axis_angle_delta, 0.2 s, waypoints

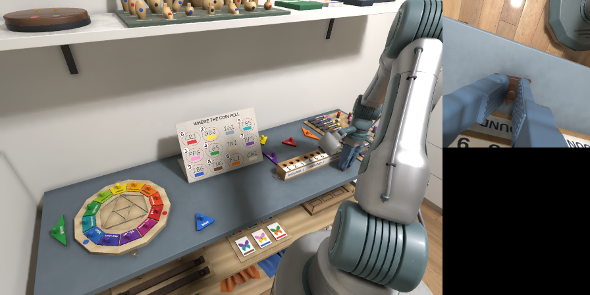R 191 -505 841, 1 4 -100, 34 94 4, 11. Base. Camera 68 364 1467, 53 -61 -59, -75 -66 1

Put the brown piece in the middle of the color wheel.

position: 0.0 0.0 0.5; gripper: 0.9
base: 0.0 0.0 0.0
